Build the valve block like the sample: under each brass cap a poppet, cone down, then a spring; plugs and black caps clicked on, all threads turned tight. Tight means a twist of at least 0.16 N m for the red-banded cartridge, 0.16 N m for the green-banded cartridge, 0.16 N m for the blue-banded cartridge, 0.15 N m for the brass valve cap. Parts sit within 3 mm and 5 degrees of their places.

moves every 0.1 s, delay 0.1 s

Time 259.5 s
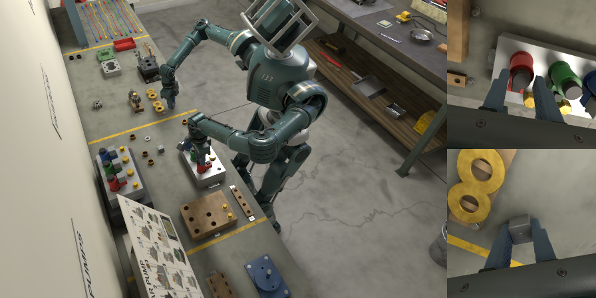C548 R429787581500600500538500593025e472707636 L472759464499600499455500589032e526683415

hold
R500491500 L500495500
R500476500 L500486500
R500460500 L505483490
R501447500 L516486472
R506449489500495500500 L523494458
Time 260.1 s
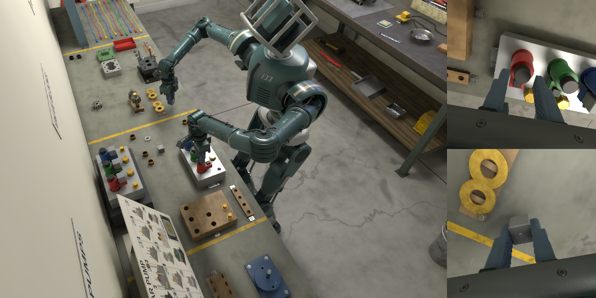C548 R429777581500600500538500593025e473704638 L473754462499600499455501589032e528682414

R514463471500487500500 L527503453501501500500e543503477
R520477456500484499500e480501483 L527510452501501499500
R522484450500486499500e474500476 L526514451
R523488448500489500500e472504470 L527517452
R524490447500491500500e471506465 L527518453
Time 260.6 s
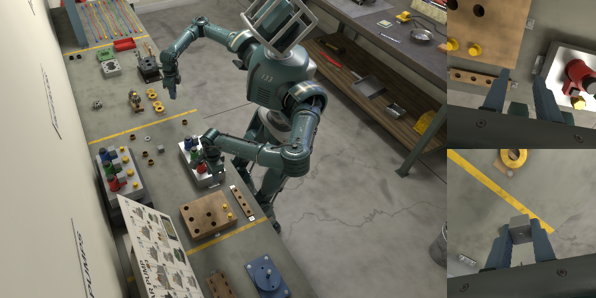C548 R437758564500600500518500598025e467702632 L487756437499600500456500590032e552684402

R525492447500492500500e471505460 L525520454
R524492447499492500500e473503457 L524523456
R524492446499492500500 L520523463
R525493447500492500500 L514522476
R524494447500492500500 L507516487500500499500
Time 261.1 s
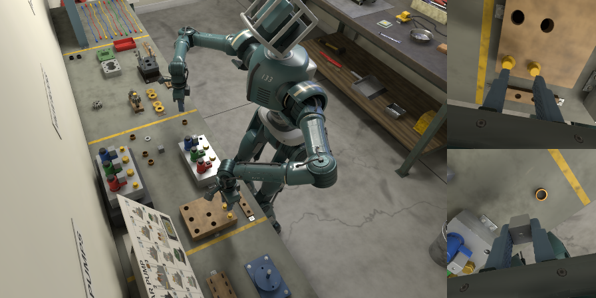C548 R450753535500600500502500600025e452704610 L500768413499600500456500590032e571691398

R524495447499492499500 L503507495
R525495447499492499500 L500501499500500500500
R525495447499493500500
R524496446499492501500
R524497446499491500500
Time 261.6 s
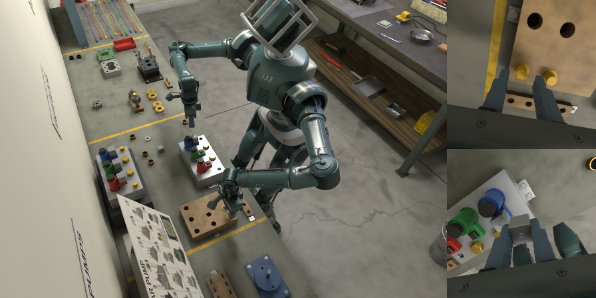C548 R464750506501600500487500599025e445705578 L502772410500600500456500590032e572693398

R525498447500491500500
R525499447499490500500
R524503448499487500500
R522508452499483500500
R516514464499485500500
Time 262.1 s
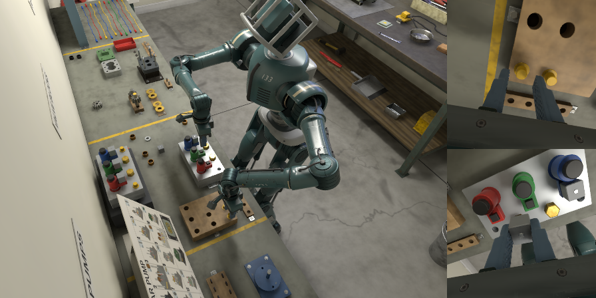C548 R477750477501600500468500595025e452704547 L502772410500600500456500590032e572692398

R507520483
R500518497499498500500
hold
R500502500
hold
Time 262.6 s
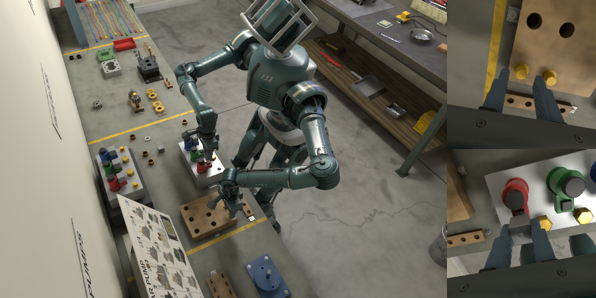C548 R481757467501600499456501590025e456706538 L502772410500600500456500590032e572692398

R500500500
R499501500 L500502500
R498504500501501500500 L500507500
R499507499 L501513500
R500509499 L500518500
